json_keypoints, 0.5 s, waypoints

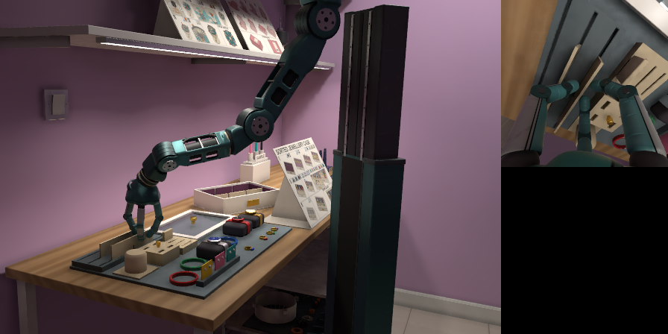R 569 -74 59, 3 -4 -100, -69 72 -5, 22, tips 0 -19 152, 17 10 152, -16 9 152. Base. Camera 783 1263 489, -37 -91 -17, -93 37 2
{"arm": {"points": [564.4, -69.4, 178.8, 583.1, -89.1, 60.1, 554.1, -59.0, 57.9], "thumb": [0.0, -19.3, 152.5], "index": [16.9, 9.7, 152.1], "middle": [-16.3, 9.4, 152.3]}, "base": [0.0, 0.0, 0.000]}

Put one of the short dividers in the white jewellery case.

{"arm": {"points": [564.0, -69.2, 179.1, 578.8, -84.8, 60.1, 557.9, -63.0, 58.5], "thumb": [0.0, -11.8, 152.5], "index": [11.5, 7.0, 152.2], "middle": [-11.0, 6.6, 152.3]}}
